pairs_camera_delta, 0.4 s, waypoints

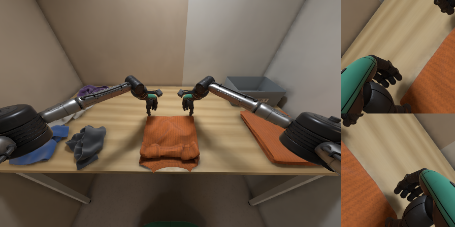R 100 -13 658, 4 81 58, -35 -54 77, 46, tips 15 16 124, 21 77 125, 4 77 125, -12 78 122, -27 80 109. L -108 -14 656, -5 81 59, -33 54 -77, 46, tips 15 -16 125, 21 -77 126, 4 -78 126, -12 -78 122, -28 -80 109. Base. Head 0 34. Camera 502, 0 -75 -67

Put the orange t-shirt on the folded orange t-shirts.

R: position x=+2 y=+33 z=+31 rotation rx=+3.2 ry=+0.4 rz=+2.2 grip=-1 thumb thumb_x=+0 thumb_y=+0 thumb_z=+0 index index_x=+0 index_y=+0 index_z=+1 middle middle_x=+0 middle_y=+0 middle_z=+0 ring ring_x=+0 ring_y=+0 ring_z=+0 little little_x=+0 little_y=+0 little_z=+0 | L: position x=-2 y=+36 z=+29 rotation rx=+3.8 ry=-0.7 rz=-2.4 grip=+1 thumb thumb_x=+0 thumb_y=+0 thumb_z=+0 index index_x=+0 index_y=+1 index_z=+0 middle middle_x=+0 middle_y=+0 middle_z=+0 ring ring_x=+0 ring_y=+0 ring_z=+0 little little_x=+0 little_y=+1 little_z=+0 | base forward=+0 left=+0 turn_left=+0.0 | head pan=+0.2 tilt=-0.1
